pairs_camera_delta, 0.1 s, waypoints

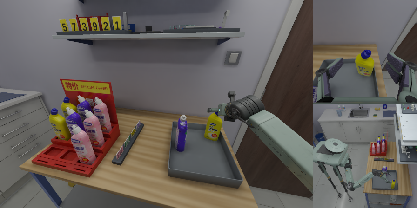R 344 43 631, 19 12 98, 97 10 -20, 109. Base. Camera 556, 0 -89 -46

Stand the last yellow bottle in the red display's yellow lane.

position x=+6 y=+32 z=+42 rotation rx=+0.4 ry=-0.5 rz=-0.3 | base forward=+0 left=+0 turn_left=+0.0
